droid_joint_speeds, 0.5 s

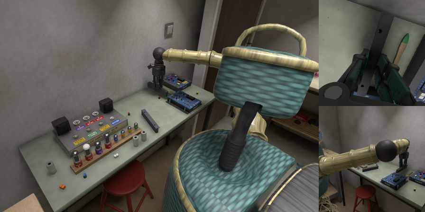R joints 115 46 63 83 108 84 21, 852 -361 74, 0 0 -100, 17 -99 0, 23. Torso joints 484. Base. Camera -89 347 741, 64 -50 -59, -59 -81 5

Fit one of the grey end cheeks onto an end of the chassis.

[0.19, 0.21, 0.03, 0.34, 0.01, 0.13, 0.15, 0.88, 0.000, 0.000, 0.000, 0.000]
